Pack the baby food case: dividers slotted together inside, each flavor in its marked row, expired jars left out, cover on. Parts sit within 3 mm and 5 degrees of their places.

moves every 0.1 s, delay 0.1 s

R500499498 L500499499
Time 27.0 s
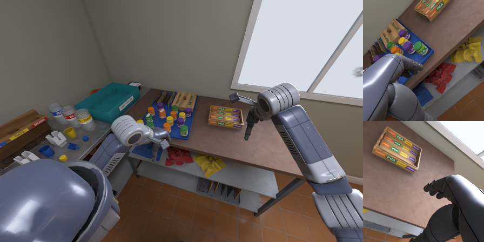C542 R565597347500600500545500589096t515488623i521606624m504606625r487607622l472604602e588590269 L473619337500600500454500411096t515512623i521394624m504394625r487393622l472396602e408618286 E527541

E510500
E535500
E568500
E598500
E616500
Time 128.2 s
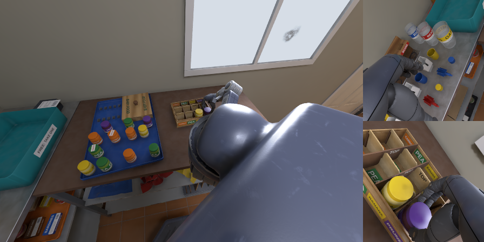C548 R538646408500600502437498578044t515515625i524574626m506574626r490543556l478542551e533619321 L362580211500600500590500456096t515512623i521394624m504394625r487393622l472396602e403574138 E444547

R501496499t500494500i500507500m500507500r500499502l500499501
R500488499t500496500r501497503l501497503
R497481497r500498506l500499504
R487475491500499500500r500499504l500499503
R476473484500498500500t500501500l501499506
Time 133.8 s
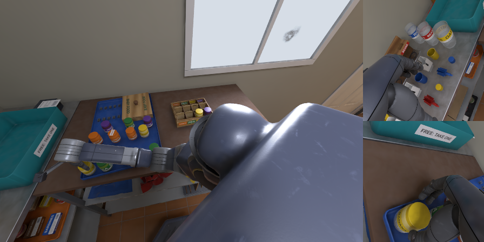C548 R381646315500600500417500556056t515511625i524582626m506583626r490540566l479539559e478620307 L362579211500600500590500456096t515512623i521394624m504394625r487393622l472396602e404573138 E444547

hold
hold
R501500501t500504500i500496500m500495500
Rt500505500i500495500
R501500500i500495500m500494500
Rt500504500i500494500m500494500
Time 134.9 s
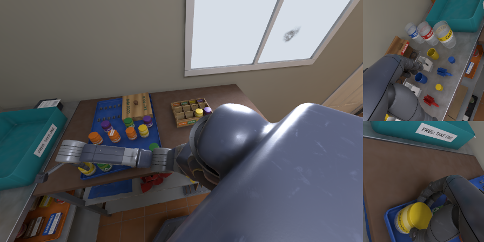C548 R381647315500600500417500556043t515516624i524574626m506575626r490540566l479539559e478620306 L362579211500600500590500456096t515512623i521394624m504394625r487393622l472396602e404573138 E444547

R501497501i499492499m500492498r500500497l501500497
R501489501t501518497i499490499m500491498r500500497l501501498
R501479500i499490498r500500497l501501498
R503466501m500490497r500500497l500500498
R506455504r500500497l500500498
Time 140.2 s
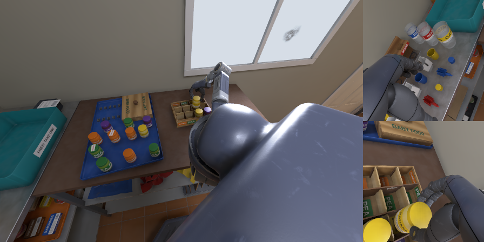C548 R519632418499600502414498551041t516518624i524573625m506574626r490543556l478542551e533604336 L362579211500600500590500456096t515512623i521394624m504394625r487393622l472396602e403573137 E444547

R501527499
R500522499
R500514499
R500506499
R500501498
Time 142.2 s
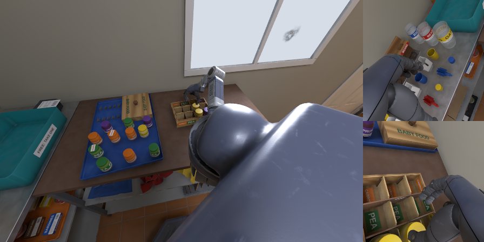C548 R509633413499600502415499552056t515511625i524582626m506582626r490540563l478539557e529611331 L362579211500600500590500456096t515512623i521394624m504394625r487393622l472396602e403573138 E444547

R455500474500501500500r500500502
R455500474r500500502l500500501
R454499474
R454499475499501501500
R455500475
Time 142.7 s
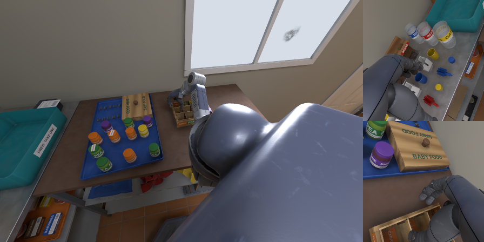C548 R484633399500600502415499553056t515511625i524582626m506582626r490540566l478539559e520621323 L362579211500600500590500456096t515512623i521394624m504394625r487393622l472396602e403573138 E444547

R455500475
R455499475500500500500
R455499475
R455500475500501500500
R455500474e488501497
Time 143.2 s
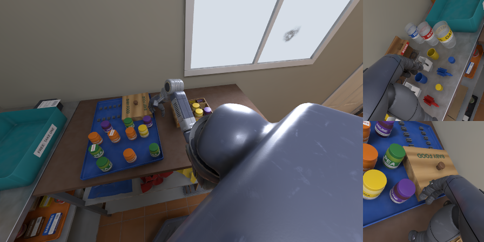C548 R458633386500600501416499554056t515511625i524582626m506582626r490540566l478539560e511625317 L362579211500600500590500456096t515512623i521394624m504394625r487393622l472396602e403573138 E444547

R455499474499501500500
R455499475
R456500476
R458502477
R463504479500501500500
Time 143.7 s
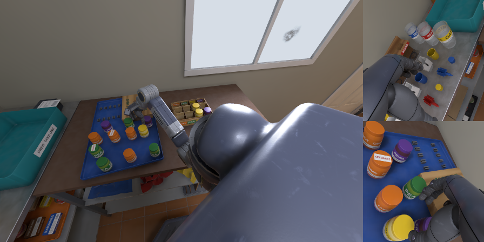C548 R432633372500600500417500555056t515511625i524582626m506582626r490540566l478539560e503624316 L362579211500600500590500456096t515512623i521394624m504394625r487393622l472396602e403573138 E444547

R476509486
R490512494
R499509498
R501503499
hold
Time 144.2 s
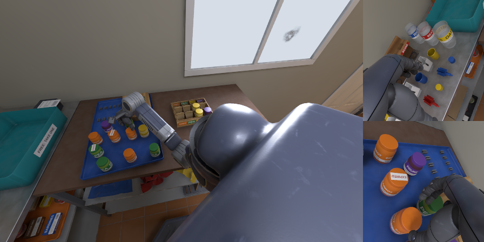C548 R421638366500600500417500556056t515511625i524582626m506582626r490540566l478539560e499624315 L362579211500600500590500456096t515512623i521394624m504394625r487393622l472396602e403574138 E444547

hold
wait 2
R502500501
R502500502
R502499501
hold
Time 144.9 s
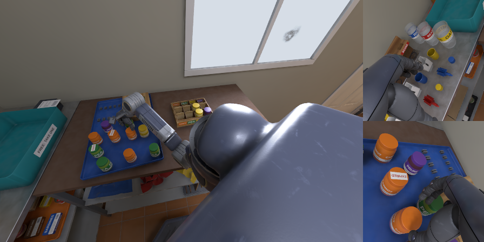C548 R421638366500600500417500556056t515511625i524582626m506582626r490540566l478539560e499624315 L362579211500600500590500456096t515512623i521394624m504394625r487393622l472396602e403574138 E444547

hold
hold
R501506499
R502512499
R502514500
R502513500
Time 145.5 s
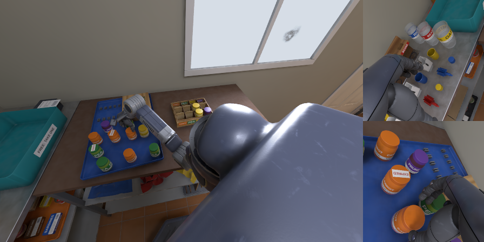C548 R421641366500600500417500556056t515511625i524582626m506582626r490540566l478539560e500625314 L362579211500600500590500456096t515512623i521394624m504394625r487393622l472396602e403574138 E444547

R501512500
R501510500
R501506499
hold
hold
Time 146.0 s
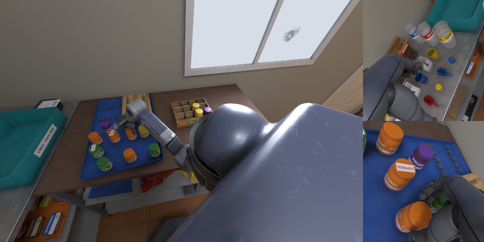C548 R421647366500600500417500556056t515511625i524582626m506582626r490540566l478539560e501627311 L362579211500600500590500456096t515512623i521394624m504394625r487393622l472396602e403574138 E444547

hold
R501500500t500505500i500496500m500494500
hold
Rt500505500i500495500m500494500
R501500500t500504500i500495500m500494500
Rt500504500i500494500m500499500
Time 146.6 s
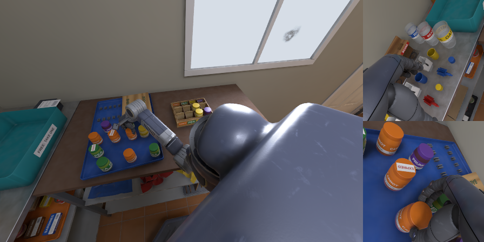C548 R421647366500600500417500556046t515516625i524577626m506576626r490540566l478539560e501627311 L362579211500600500590500456096t515512623i521394624m504394625r487393622l472396602e403574138 E444547

Rt500499500i500494500m500500499
Rt500503499i500498499m500496498
Rt501510498i499495498m500493498r500500498l501500498
Rt502518497i499493498m500491498r500500497
R501498500t501519497i499492499m500491498r500500497l501500497
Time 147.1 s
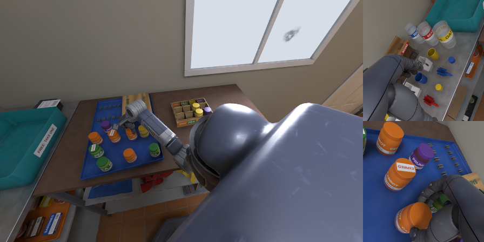C548 R421647366500600500417500556042t515517624i524574625m506574625r490540565l479539559e501627311 L362579211500600500590500456096t515512623i521394624m504394625r487393622l472396602e403574138 E444547

R501489500i499492499r500500497
R501478500r500500497l501500498
R501465500t501517497m499490498r500500497l501500498
R503455501500501501500r500500497l500500498
R515455505500503500500e497487519
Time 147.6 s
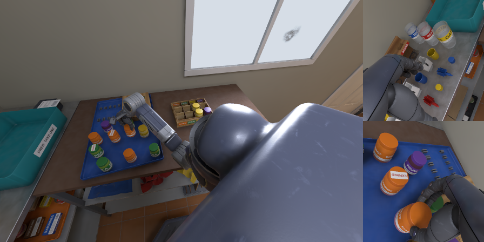C548 R421636366500600500417500556041t515518624i524574625m506574626r490540560l479539555e499625314 L362579211500600500590500456096t515512623i521394624m504394625r487393622l472396602e403574138 E444547

R528462511500504500500r500501497l500500498
R540478517500504500500
R547492520500504500500
R550499521500504500500t500517497m500491497r500501499l500501499
R550500521500503500500
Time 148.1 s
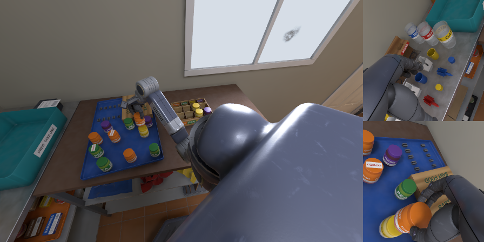C548 R440623374500600501422499562041t515518624i524574625m506574626r490541557l479539553e503622319 L362580211500600500590500456096t515512623i521394624m504394625r487393622l472396602e403574138 E444547

R549499520500503500500
R550499520499503499500r499501499l500501499
R550499521500503499500
R550499521500504500500
R550499521500504500500
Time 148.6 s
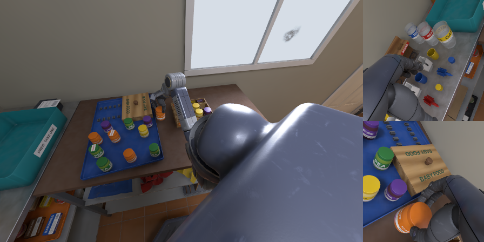C548 R467623385500600500426500567041t515518624i524574625m506574625r490542556l478541551e512624319 L362580211500600500590500456096t515512623i521394624m504394625r487393622l472396602e403574138 E444547

R549498521500503500500
R547499519500503500500
R542501517500503500500e516495505
R529505512
R515509505500501499500
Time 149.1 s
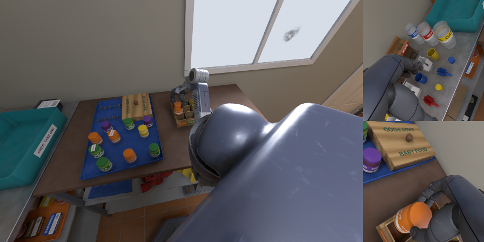C548 R492624396500600500430500571041t515518624i524574625m506574625r490542556l478541551e520622321 L362580211500600500590500456096t515512623i521394624m504394625r487393622l472396602e403574137 E444547

R506507501
hold
hold
hold
hold
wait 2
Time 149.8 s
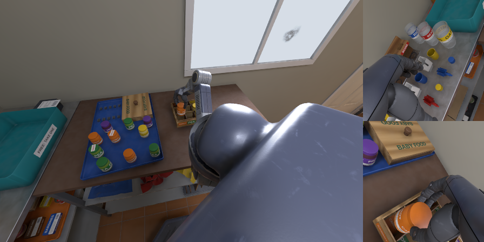C548 R494627397500600500430500572041t515518624i524574625m506574625r490542556l478541551e521622321 L362580211500600500590500456096t515512623i521394624m504394625r487393622l472396602e403574137 E444547

R500499498
hold
R500498499
hold
hold
R501507499501500501500
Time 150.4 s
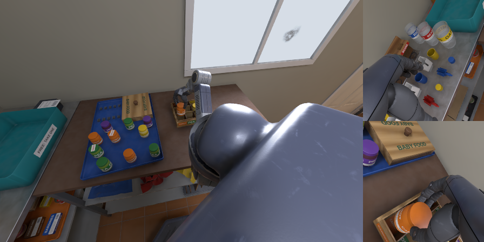C548 R494627397500600500430500572041t515518624i524574625m506574625r490542556l478541551e521622320 L362580211500600500590500456096t515512623i521394624m504394625r487393622l472396602e403574138 E444547

R501515499502500501500
R501519499
R501520499
R501525499
R501527500
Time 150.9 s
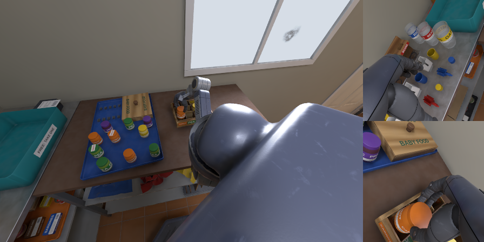C548 R494635397500600501430499572041t515518624i524574625m506574625r490542556l478541551e521625316 L362580211500600500590500456096t515512623i521394624m504394625r487393622l472396602e403574138 E444547

R501522499
R501515499
R501507499
hold
Rt499517497m501490497r500501500l500501500
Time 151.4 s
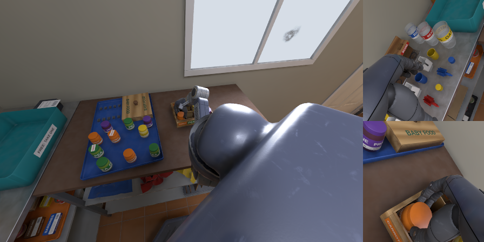C548 R494646397500600501430499572041t515518624i524574625m506574625r490542556l478541551e520628311 L362580211500600500590500456096t515512623i521394624m504394625r487393622l472396602e403574138 E444547

hold
R500499500t500513498i499494499m500493498
R500500500t501505500i500498500m499497500l500499500
Rt501499500i500501500m499501500r500499500
Rt501498500i500502500m500502500
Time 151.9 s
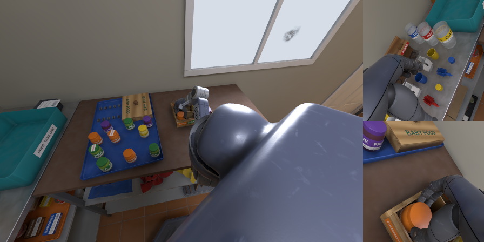C548 R494646397500600502430499572042t514517624i524574625m506574626r490543556l478542551e520628311 L362580211500600500590500456096t515512623i521394624m504394625r487393622l472396602e403574138 E444547

Rt500497500i500504500m500503500
R501499499t500496500i500504500m500504500
R501497499t500496500i500506500m500506500r500499504l501500501
R501490499l501498505
R498482499r500499507l501499504
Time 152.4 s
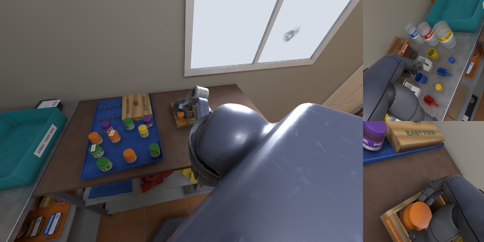C548 R494645397500600502430499572053t515512625i524579626m506580626r490541557l478541551e520628311 L362580211500600500590500456096t515512623i521394624m504394625r487393622l472396602e403574138 E444547

R488475498
R477473496500501500500r500500504l501500502
R464481494r500500502l500500502
R455492493500501500500r500500502
R452498492l500500502
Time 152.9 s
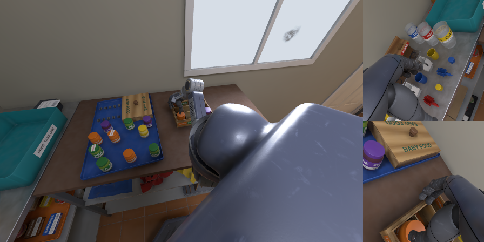C548 R484634395500600502431499572056t515511625i524582626m506582626r490540565l478540557e517626316 L362580211500600500590500456096t515512623i521394624m504394625r487393622l472396602e403574138 E444547

R452499492500501500500
R452500492
R452500492l501500501
R452499492500501501500
R452499492e484492509
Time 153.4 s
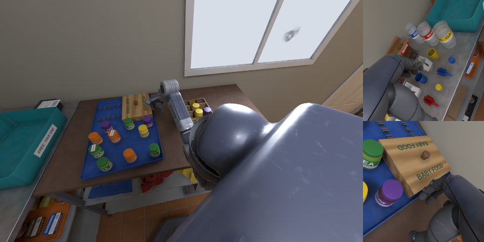C548 R457634392500600501432499573057t515511625i524582626m506582626r490540566l478540559e509624318 L362580211500600500590500456096t515512623i521394624m504394625r487393622l472396602e403574138 E444547

R452499493500501500500e483491511
R453500493
R452499492500501501500
R453499492
R456502493500501500500
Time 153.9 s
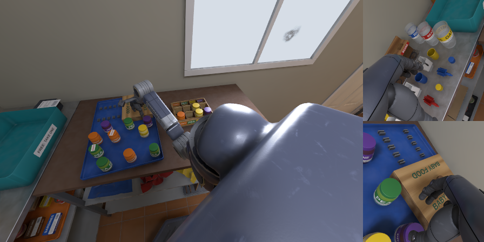C548 R430633388500600501434500575057t515511625i524582626m506582626r490540566l479540559e498619322 L362579211500600500590500456096t515512623i521394624m504394625r487393622l472396602e403573138 E444547

R462505494
R477509496
R491512498500500501500
R499508499
hold
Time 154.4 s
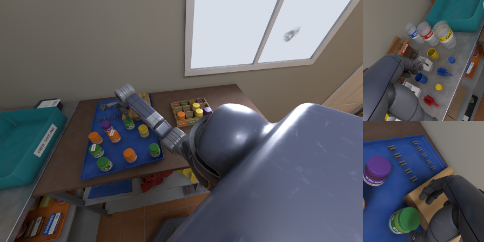C548 R413637385500600500434500575057t515511625i524582626m506582626r490540566l479540559e490615324 L362579211500600500590500456096t515512623i521394624m504394625r487393622l472396602e404573138 E444547

hold
hold
R501500500
hold
R501503500
R502508499
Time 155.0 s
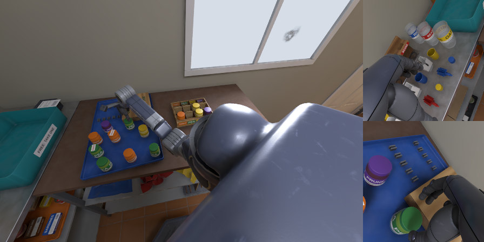C548 R413638385500600500434500575057t515511625i524582626m506582626r490540566l479540559e490615323 L362579211500600500590500456096t515512623i521394624m504394625r487393622l472396602e404573138 E444547

R502512499
R502514500
R501513500
R501511499
R501508499
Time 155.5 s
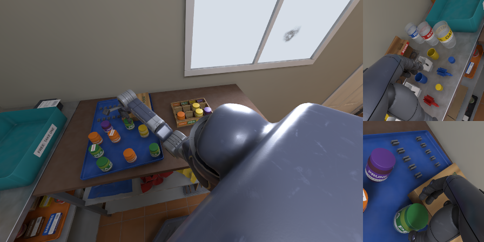C548 R413645385500600500434500575057t515511625i524582626m506582626r490540566l479540559e491617322 L362579211500600500590500456096t515512623i521394624m504394625r487393622l472396602e403573138 E444547

hold
hold
hold
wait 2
R501499501
hold
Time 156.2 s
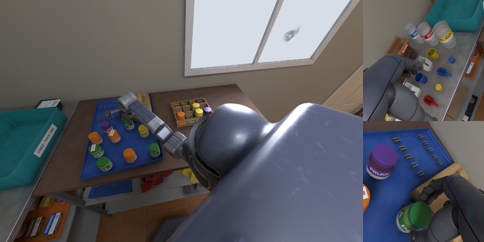C548 R413647385500600500434500575057t515511625i524582626m506582626r490540566l479540559e491618321 L362579211500600500590500456096t515512623i521394624m504394625r487393622l472396602e403573138 E444547

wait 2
Rt500505500i500495500m500494500
R501500500
Rt500505500i500495500m500494500
Rt500504500i500495500m500494500
Rt500504500i500495500m500494500
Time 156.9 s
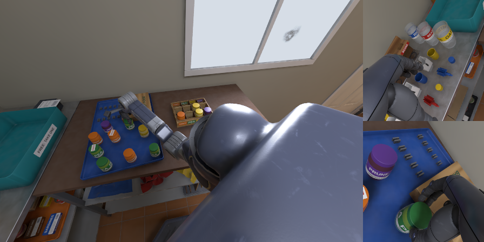C548 R413647385500600500434500575047t515515625i524577626m506577626r490540566l479540559e491618321 L362579211500600500590500456096t515512623i521394624m504394625r487393622l472396602e403573138 E444547

Rt500499500i500494500m500499499
Rt500504499i500498499m500497498
Rt501512498i499497499m500495498r500500498l500500498
Rt502519497i499494499m500492498r500500497
R502498499t501519497i499493499m500491498r500500497l501500497
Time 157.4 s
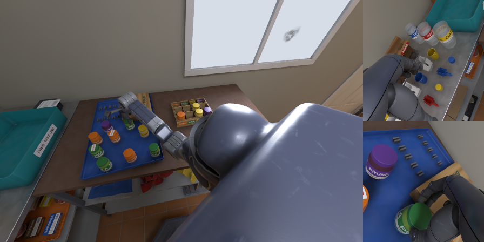C548 R413647385500600500434500575043t515516624i524574625m506574625r490540566l479540559e491618321 L362579211500600500590500456096t515512623i521394624m504394625r487393622l472396602e403573138 E444547

R502490499i499491499m500490498r500500497
R502478500r500500497l501501498
R506464501i499491498r500500497l500500498
R513455502r500500497l500500498
R525456504500501500500
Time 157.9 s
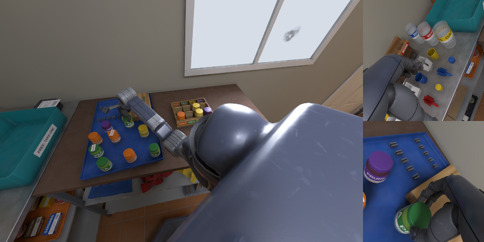C548 R414639385500600500434500575041t515517624i524573626m506574626r490540561l479540555e491616323 L362579211500600500590500456096t515512623i521394624m504394625r487393622l472396602e404573137 E444547

R538465506i499493499r500501497l500501498e514497510
R547479507
R552490508
R554496509i499494499m500490497r500501499l500501499
R555498509500501500500
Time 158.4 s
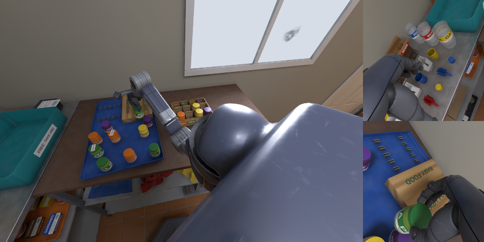C548 R435623389500600501435499576041t515517624i524572625m506574626r490541557l479541552e499616326 L362579211500600500590500456096t515512623i521394624m504394625r487393622l472396602e403573137 E444547

R554500508
R554500508r499501499l500500499
R554499508
R554499508
R554499508500501500500
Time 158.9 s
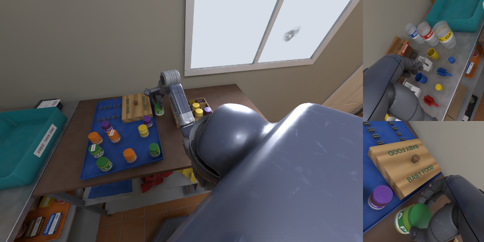C548 R465623393499600501436499577041t515517624i524572625m506574626r490542556l478542551e510621322 L362579211500600500590500456096t515512623i521394624m504394625r487393622l472396602e403573138 E444547

R554499509
R554499508
R554499508
R552499508499501499500
R547499507e518495503
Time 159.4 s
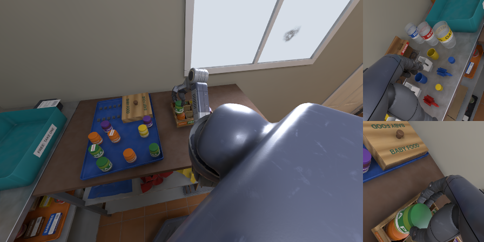C548 R494623398499600501436499577041t515517624i524572625m506574626r490542556l478542551e520621322 L362579211500600500590500456096t515512623i521394624m504394625r487393622l472396602e403573138 E444547

R532505504
R517510502
R505507500
R501501499
hold
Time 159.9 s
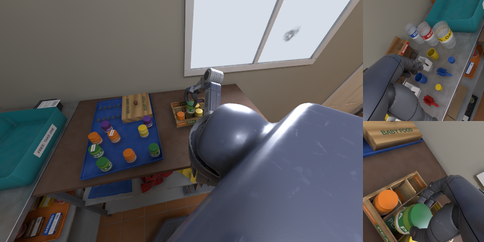C548 R509626400500600500437500578041t515517624i524572625m506574626r490542556l478542551e525621321 L362579211500600500590500456096t515512623i521394624m504394625r487393622l472396602e403574138 E444547

hold
hold
hold
Rt500518497r500501500
R500499499
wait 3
R499506499502500499500
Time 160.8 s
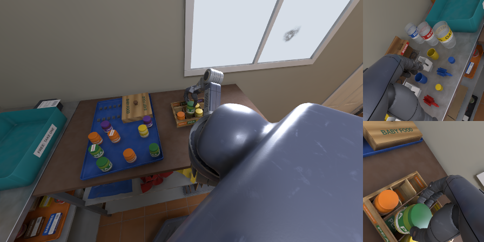C548 R509626400500600500437500578041t515517624i524572625m506574626r490543556l478542551e525621321 L362579211500600500590500456096t515512623i521394624m504394625r487393622l472396602e403574138 E444547

R498514499504500498500
R499519498
R500521498501500499500
R500525499
R500527499
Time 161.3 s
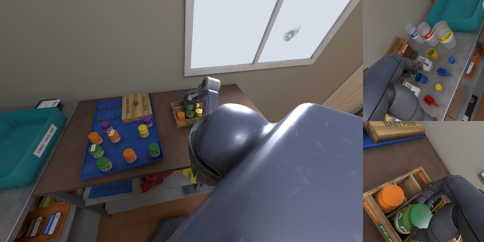C548 R508636400502600503437499578041t515517624i524572625m506574626r490543556l478542551e524625316 L362579211500600500590500456096t515512623i521394624m504394625r487393622l472396602e403574138 E444547

R501523499
R501515499
R501507499
hold
hold
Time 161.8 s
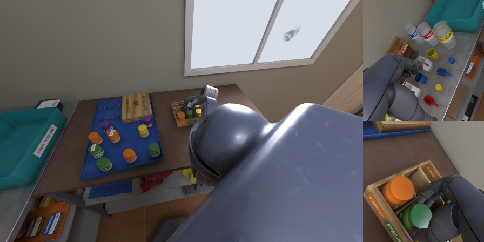C548 R508645400502600503437499578041t515517624i524572625m506574626r490543556l478542551e522627312 L362579211500600500590500456096t515512623i521394624m504394625r487393622l472396602e403574138 E444547

hold
R501500500t500513498i500495499m500492498
R501501500t500505500i500498500m500497500
Rt500499500i500501500m500501500
Rt500498500i499502500m500502500
R501500499t500497500i500504500m500503500
R501497500t500496500i500504500m500504500
R501490500t500495500i500508500m500507500r500498503l501499504
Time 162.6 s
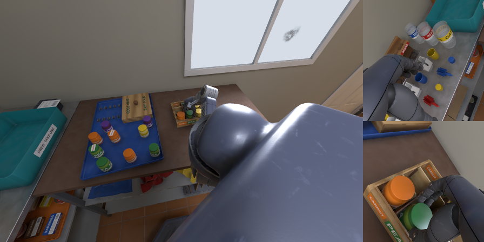C548 R508645400503600503437499578047t515514625i524575626m506577626r490543556l478542551e522627312 L362579211500600500590500456096t515512623i521394624m504394625r487393622l472396602e403574138 E444547

R500482499t500497500m500505499r500497504l500499503
R495474498500503500500t500499500r500500505l501498505
R487471497499506501500r500499503l500499503
R472481495499507501500r500500502l500500503
R458494492499509500500r500500502l500500503
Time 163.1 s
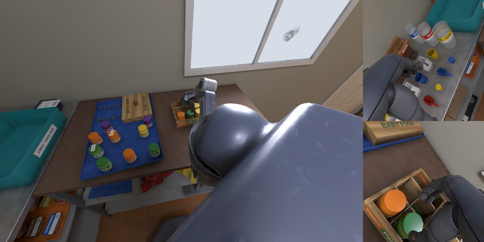C548 R504634400502600503442499581057t515511625i524582626m506583625r490541562l478540556e522625315 L362579211500600500590500456096t515512623i521394624m504394625r487393622l472396602e403574138 E444547

R452499491500510500500r500500502l501500502
R452500491500509501500r500500502
R452500491500509501500r500500502l501500501
R452500491499510501500r500500502
R452499491499510501500l500499501e486497504
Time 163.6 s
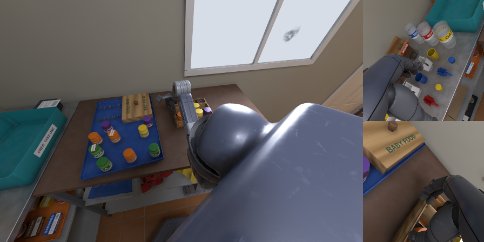C548 R477634395502600502457499590057t515511625i524582625m506583625r490541565l479540559e513627313 L362579211500600500590500456096t515512623i521394624m504394625r487393622l472396602e403574138 E444547

R452499492500510501500
R453500492500510501500
R453500491500509501500
R456502491500509501500
R462504493500509501500
